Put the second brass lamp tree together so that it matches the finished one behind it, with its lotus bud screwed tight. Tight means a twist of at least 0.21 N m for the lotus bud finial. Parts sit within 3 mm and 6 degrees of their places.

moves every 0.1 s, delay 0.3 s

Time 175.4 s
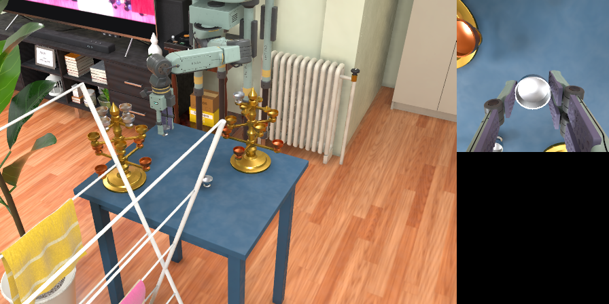C533 R445723631500600500534500594038e512674690

R551465481500479499500
R551466481500480499500
R550466482500480499500
R550466481500479499500
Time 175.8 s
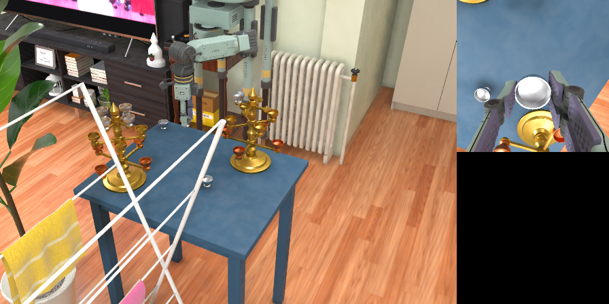C533 R466709623500600500504500600038e517667696

R549467482500480499500
R550469483499480499500
R551473486499480499500
R552479491499481499500
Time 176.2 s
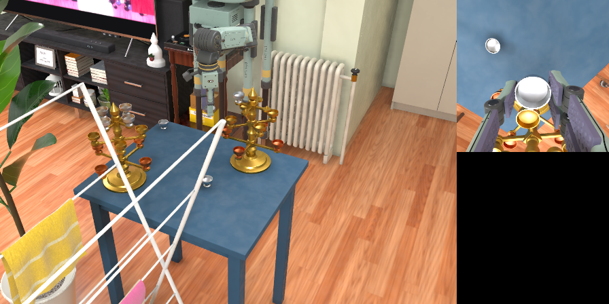C533 R488694615499600501474499597038e513662696

R543489497500485499500
R532497502500490499500
R519501503500494499500
R511501502500496499500
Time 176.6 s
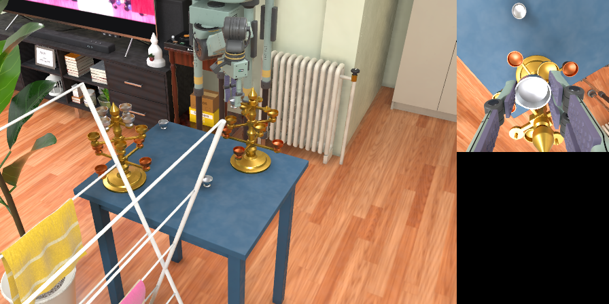C533 R509685611499600500449499586038e505661693

R504501501
hold
hold
hold
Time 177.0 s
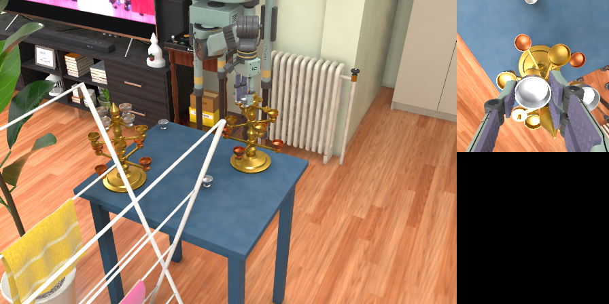C533 R514686612500600500444500583038e508661694

R499503499
R499507499
R499509500
R500509500
R500509500
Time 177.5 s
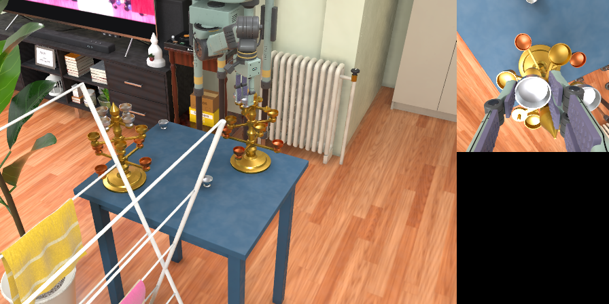C533 R514687612500600500444500583038e509662695

R500509500500500501500
hold
R500501500
hold
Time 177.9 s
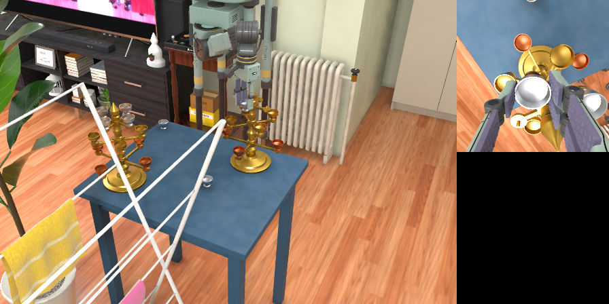C533 R514691612500600500444500583038e514663696

hold
R500500500500500500516
hold
hold
R500500500
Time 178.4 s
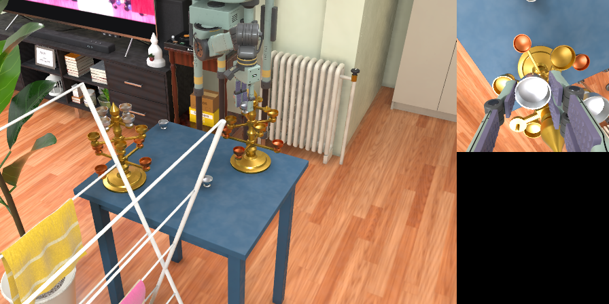C533 R514691612499600500444500583039e514663696

hold
hold
R499493500
R498479500
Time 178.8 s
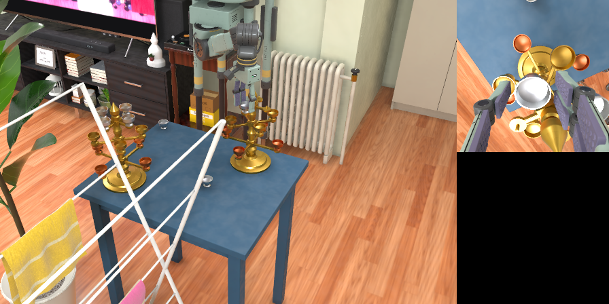C533 R514691612499600500444500583054e514663696

R485472505
R464476513
R455489520500500499503
R459506525
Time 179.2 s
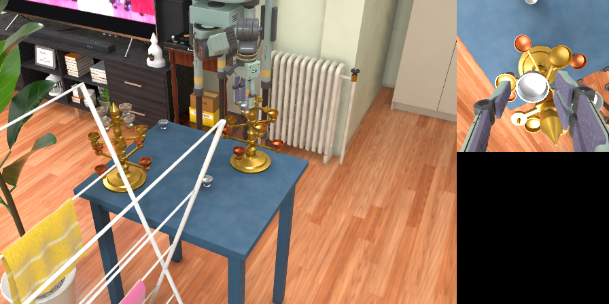C533 R511684613499600500444499583054e508661695

R465519529
R465528534
R462533539e533511516
R460535541e528514511
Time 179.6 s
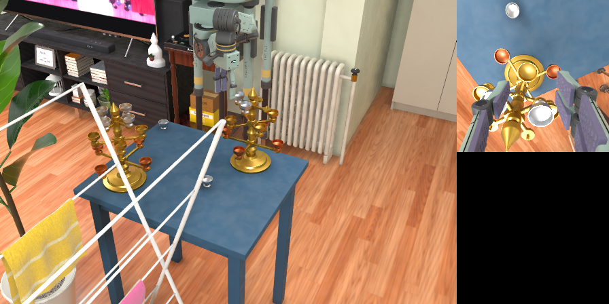C533 R494685623501600499444501583057e519657703

R461536540
R460537541
R460537541e512519499
R460536541e508522494
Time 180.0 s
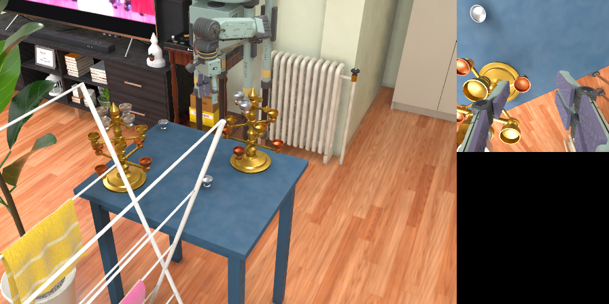C533 R478699639501600499444501583057e531660709

R460537541e504518493
R459537542e499511493
R460536541
R460537541e491517483
